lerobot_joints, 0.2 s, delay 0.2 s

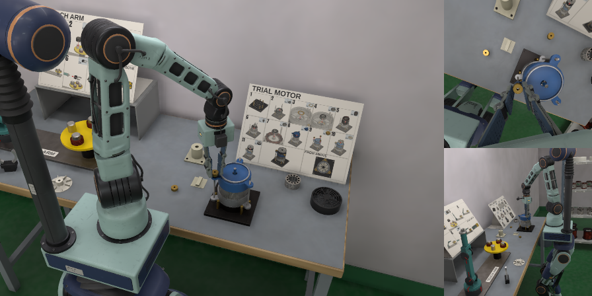R joints -39 6 -74 131 9 47 -79, 307 -175 176, 0 0 -100, 62 -78 0, 23. Torso joints 385. Base. Camera -639 -455 1057, 75 21 -63, 29 -96 3
{"j1.pos": -38.6, "j2.pos": 6.4, "j3.pos": -73.7, "j4.pos": 130.8, "j5.pos": 8.6, "j6.pos": 47.5, "j7.pos": -79.2, "grip.pos": 17, "t1.pos": 384.6, "forward.pos": 0.0, "left.pos": 0.0, "turn_left.pos": 0.0}

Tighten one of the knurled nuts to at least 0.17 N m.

{"j1.pos": -46.7, "j2.pos": 15.9, "j3.pos": -86.4, "j4.pos": 130.8, "j5.pos": 20.9, "j6.pos": 49.8, "j7.pos": -40.1, "grip.pos": 10, "t1.pos": 385.1, "forward.pos": -0.2, "left.pos": 0.1, "turn_left.pos": 0.0}
